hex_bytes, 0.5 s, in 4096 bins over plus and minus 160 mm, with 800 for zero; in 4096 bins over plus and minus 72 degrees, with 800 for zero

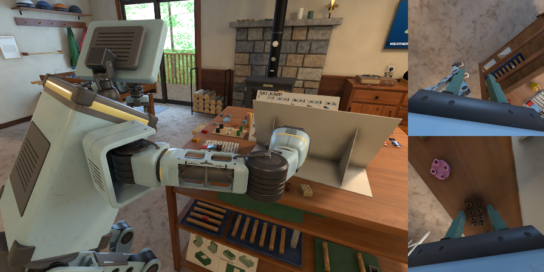R 310 520 656, 1 100 1, 60 -1 80, 50. L -354 393 1065, -1 100 1, 98 0 21, 50. Base. Camera 540, 0 43 90, 100 0 0

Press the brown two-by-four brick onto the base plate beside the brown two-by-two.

7FC7FF803800800800FEF8008008008008008008A8800800800
